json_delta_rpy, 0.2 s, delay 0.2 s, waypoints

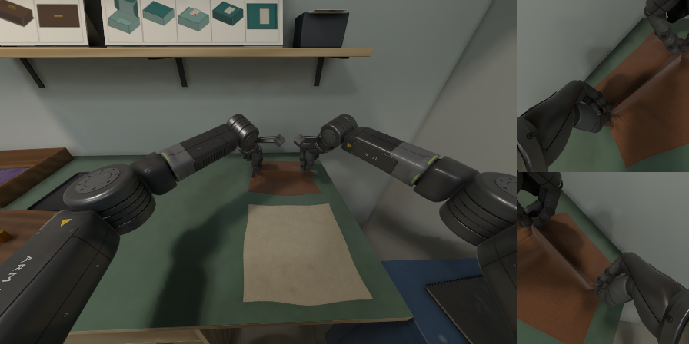R 720 -178 35, 1 0 -100, 97 23 1, 0, tips 15 34 124, 23 45 124, 6 43 124, -10 43 56, -22 42 51. L 717 10 34, 1 0 -100, -98 18 -1, 0, tips 20 -38 123, 26 -51 125, 5 -37 120, -10 -43 56, -22 -42 51. Base. Head 0 26. Camera 178 -1 411, 81 0 -59, 0 -100 0

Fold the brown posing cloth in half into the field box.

{"right": {"position": {"x": -4.8, "y": 0.6, "z": 30.5}, "rotation": {"roll": 0.4, "pitch": 0.1, "yaw": -0.1}, "thumb": {"thumb_x": 4.4, "thumb_y": 28.5, "thumb_z": -12.0}, "index": {"index_x": -4.3, "index_y": -11.9, "index_z": -6.3}, "middle": {"middle_x": -2.1, "middle_y": -11.4, "middle_z": -7.4}, "ring": {"ring_x": -0.2, "ring_y": 0.3, "ring_z": -0.1}, "little": {"little_x": 0.5, "little_y": 0.0, "little_z": -0.1}}, "left": {"position": {"x": -5.7, "y": 2.1, "z": 29.7}, "rotation": {"roll": -0.3, "pitch": -0.4, "yaw": 0.2}, "thumb": {"thumb_x": -0.7, "thumb_y": -26.0, "thumb_z": -12.1}, "index": {"index_x": -6.5, "index_y": 12.7, "index_z": -5.7}, "middle": {"middle_x": -0.8, "middle_y": 4.6, "middle_z": -3.8}, "ring": {"ring_x": 0.0, "ring_y": -0.4, "ring_z": -0.6}, "little": {"little_x": 0.6, "little_y": 0.9, "little_z": 0.7}}, "base": {"forward": -0.1, "left": -0.4, "turn_left": 0.0}, "head": {"pan": 0.8, "tilt": -0.2}}
